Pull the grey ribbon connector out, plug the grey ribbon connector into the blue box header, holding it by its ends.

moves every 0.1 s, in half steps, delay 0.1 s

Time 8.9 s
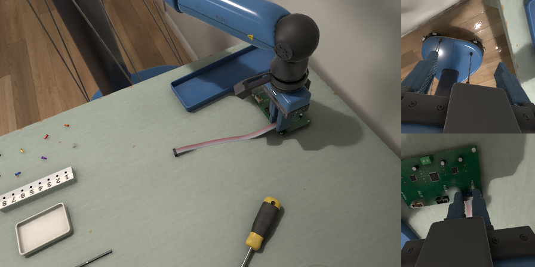C555 R529645351500600500541500409016e467570398 L512623451500600500479500402094e464588510

R500498500
R500494500
hold
hold
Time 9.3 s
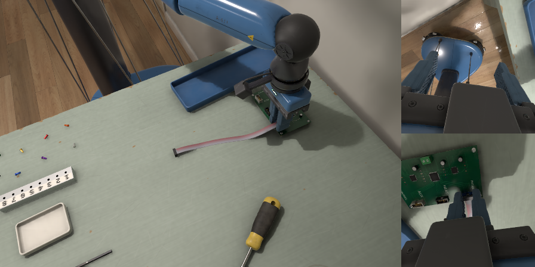C555 R529645351500600500541500409016e466571399 L512623450500600500479500402094e464588510

R500494498500500500516
hold
hold
hold
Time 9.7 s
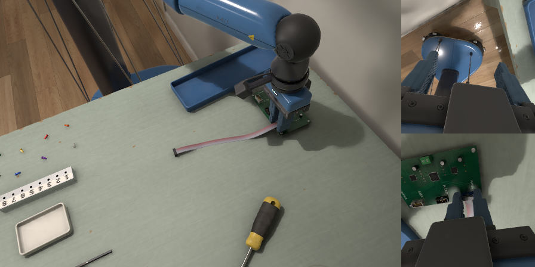C555 R530644351500600500541500409032e467570398 L512623451500600500479500402094e464588510

R498498502
R498488502
R500476502
R500460502
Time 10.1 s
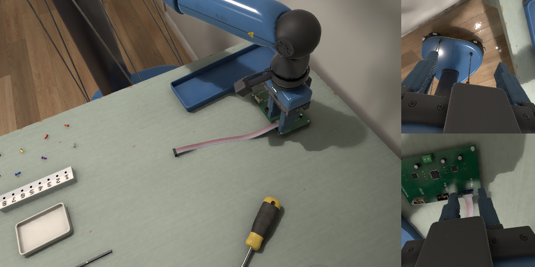C555 R529641351500600500541500409032e466571399 L512623450500600500479500402094e464588510

R498446500
R498436500
R500432500
R500440500
